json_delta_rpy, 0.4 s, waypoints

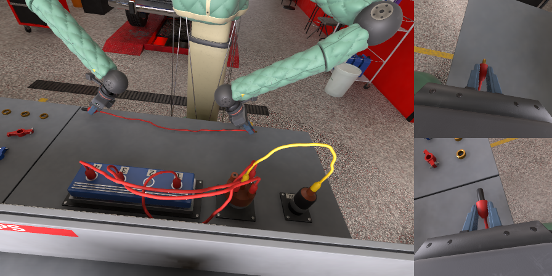R 668 -301 41, 13 -65 -75, -98 -19 -1, 22. L 530 383 43, -12 65 -75, 98 20 1, 16. Base. Camera 1222 322 642, -68 -13 -72, -28 96 10

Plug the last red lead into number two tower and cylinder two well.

{"right": {"position": {"x": 37.9, "y": 64.4, "z": 110.8}, "rotation": {"roll": 19.1, "pitch": -8.9, "yaw": -16.3}, "grip": 0.00}, "left": {"position": {"x": 35.7, "y": -5.5, "z": 88.2}, "rotation": {"roll": -14.4, "pitch": -15.8, "yaw": 17.7}, "grip": 0.00}, "base": {"forward": -0.1, "left": 0.0, "turn_left": 0.0}}
